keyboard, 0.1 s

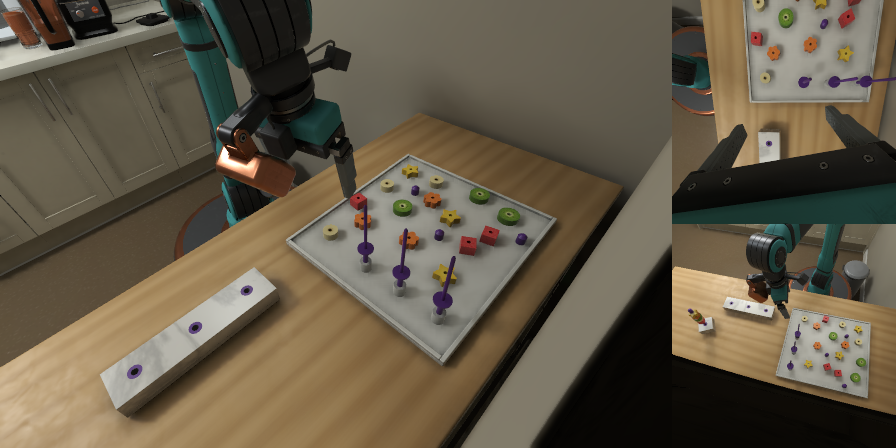R -51 298 409, 12 97 19, 84 0 -54, 110. Camera 540, -4 70 72, 100 6 0

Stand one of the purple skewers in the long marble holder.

> d6 f2 w1 e4
